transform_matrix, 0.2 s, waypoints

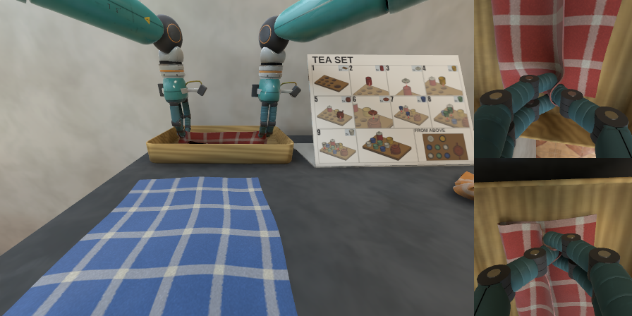R 667 -84 859, 10 1 -99, -99 0 -10, 0, tips 0 -3 144, 12 -1 147, -12 5 147. L 666 165 861, 10 0 -99, -99 -1 -10, 0, tips 0 5 146, 12 -4 148, -12 -3 147. Base. Head 0 23. Camera 192 0 974, 92 0 -39, 0 -100 0
right matrix: 0.004 -0.995 0.103 0.667 -1.000 -0.003 0.012 -0.084 -0.012 -0.103 -0.995 0.859; gripper: 0.000; thumb: 0.000 -0.003 0.144; index: 0.012 -0.001 0.147; middle: -0.012 0.005 0.147
left matrix: 0.013 -0.994 0.104 0.666 -1.000 -0.013 0.003 0.165 -0.001 -0.104 -0.995 0.861; gripper: 0.000; thumb: 0.000 0.005 0.146; index: 0.012 -0.004 0.148; middle: -0.012 -0.003 0.147
base: 0.000 0.000 0.000
head: 0.000 0.399

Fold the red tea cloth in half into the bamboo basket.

right matrix: 0.004 -0.996 0.086 0.663 -1.000 -0.003 0.012 -0.084 -0.012 -0.086 -0.996 0.855; thumb: 0.000 0.006 0.140; index: 0.012 -0.009 0.142; middle: -0.012 -0.005 0.143
left matrix: 0.013 -0.995 0.095 0.662 -1.000 -0.013 0.003 0.165 -0.001 -0.095 -0.995 0.858; thumb: 0.000 -0.008 0.140; index: 0.012 0.007 0.142; middle: -0.012 0.007 0.142
head: 0.000 0.400
